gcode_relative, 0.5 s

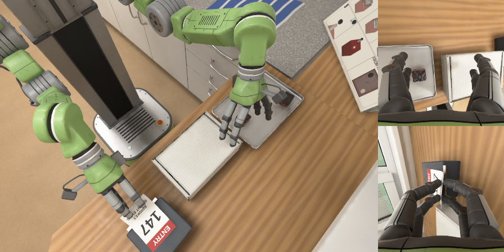R 636 -210 105, 74 -6 -66, -67 -5 -74, 2, tips 18 -5 145, 18 13 145, -18 5 146, -18 -8 146. L 684 144 106, 36 -25 -90, -8 -97 24, 126, tips 18 74 146, 18 -74 147, -18 -74 147, -18 74 147. Base. Camera 771 -126 652, -33 26 -91, 69 72 -4

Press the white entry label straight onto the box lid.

T1 G91 G1 X1.4 Y51.2 Z56.0 A0.0 B-0.1 C-1.0 S1.9
T2 G91 G1 X0.1 Y-0.3 Z0.0
